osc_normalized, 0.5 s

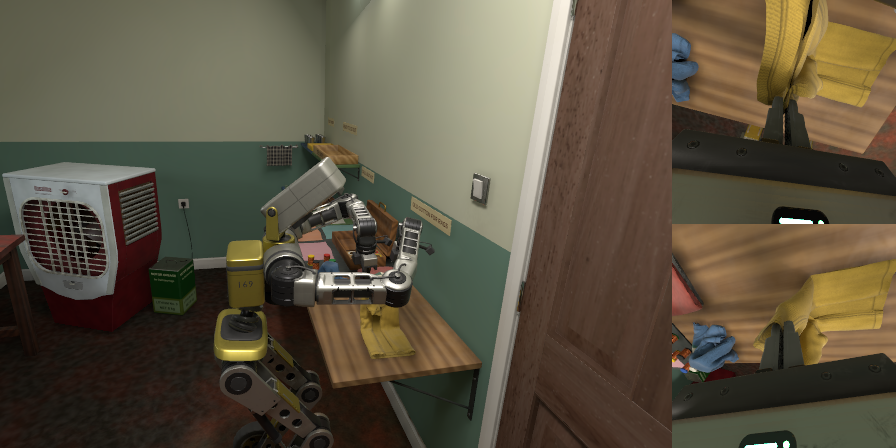R 458 6 947, -9 21 -97, 2 -98 -22, 2. L 341 7 947, 9 16 -98, 2 -99 -16, 5. Base. Camera -30 -1246 1570, 19 93 -31, 98 -19 3

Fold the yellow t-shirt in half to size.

[-0.006, -0.268, -0.140, 0.156, -0.011, 0.000, 1.00, -0.012, -0.272, -0.134, 0.092, 0.000, 0.003, 0.89, 0.000, 0.000, 0.000]
